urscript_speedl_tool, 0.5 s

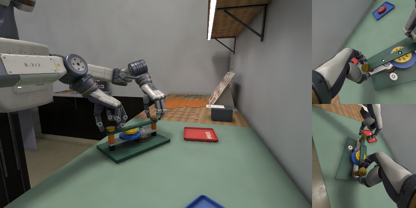R -160 199 574, 0 100 0, 91 0 41, 37, tips 15 21 125, 24 73 125, 7 73 125, -10 41 64, -22 39 58. L -12 199 708, 0 100 1, -75 -1 66, 38, tips 15 -20 124, 24 -73 125, 7 -73 125, -10 -40 65, -22 -40 58. Base. Camera 1121, 0 20 98, 100 0 0

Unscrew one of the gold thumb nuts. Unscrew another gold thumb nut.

speedl(in_tool([-0.001, 0.003, 0.001, 0.00, 0.01, 1.80]), a=5) # right
rq_move(180) # right
set_thumb([-0.001, 0.010, 0.000]) # right
set_index([0.000, -0.008, 0.000]) # right
set_middle([0.000, -0.011, 0.000]) # right
set_ring([0.000, -0.002, 0.003]) # right
set_little([0.000, 0.000, 0.000]) # right
speedl(in_tool([-0.001, 0.002, 0.001, 0.00, 0.00, 1.78]), a=5) # left
rq_move(179) # left
set_thumb([0.000, -0.008, 0.000]) # left
set_index([-0.001, 0.010, 0.000]) # left
set_middle([0.001, 0.009, 0.000]) # left
set_ring([0.000, 0.000, 0.000]) # left
set_little([0.001, 0.002, 0.003]) # left
set_base([0.000, 0.000, 0.000])
